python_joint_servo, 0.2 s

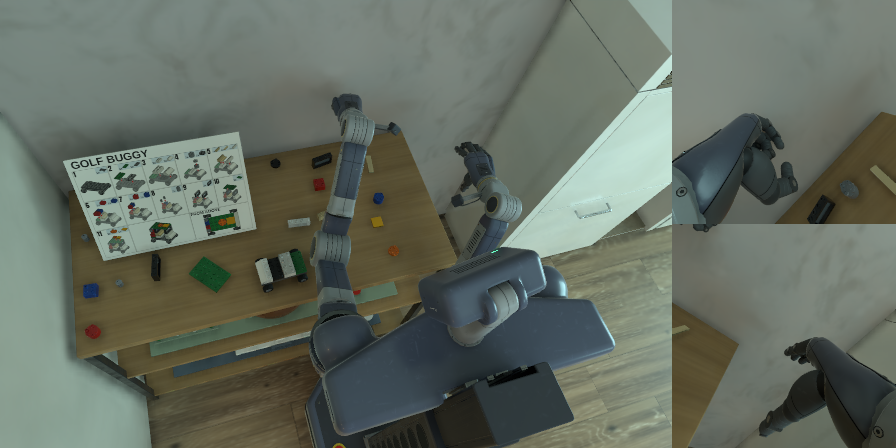R joints -15 28 38 123 3 -81 -23, 521 -300 144, 49 -10 -87, 86 -9 50, 96, tips 15 -12 123, 21 106 124, 4 106 125, -13 107 122, -28 104 102. L joints -14 70 -12 59 1 -75 8, 713 -7 209, 31 -1 -95, -92 26 -31, 11, tips 18 -28 106, 18 -65 108, 6 -44 74, -10 -40 66, -21 -39 59. Torso joints 430. Base. Camera -117 363 1268, 43 -20 -88, -28 -96 9
right.servo_j([-0.270, 0.495, 0.661, 2.153, 0.050, -1.422, -0.398])
right.gripper.move(0.096)
right.move_thumb(0.015, -0.012, 0.123)
right.move_index(0.021, 0.106, 0.124)
right.move_middle(0.004, 0.106, 0.125)
right.move_ring(-0.013, 0.107, 0.122)
right.move_little(-0.028, 0.104, 0.102)
left.servo_j([-0.251, 1.230, -0.206, 1.033, 0.012, -1.305, 0.134])
left.gripper.move(0.011)
left.move_thumb(0.018, -0.028, 0.106)
left.move_index(0.018, -0.065, 0.108)
left.move_middle(0.006, -0.044, 0.074)
left.move_ring(-0.010, -0.040, 0.066)
left.move_little(-0.021, -0.039, 0.059)
torso.move(0.430)
base.move(0.000, 0.000, 0.000)

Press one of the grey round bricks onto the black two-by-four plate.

left.servo_j([-0.269, 1.231, -0.186, 0.863, 0.053, -1.279, 0.118])
left.move_little(-0.021, -0.040, 0.059)
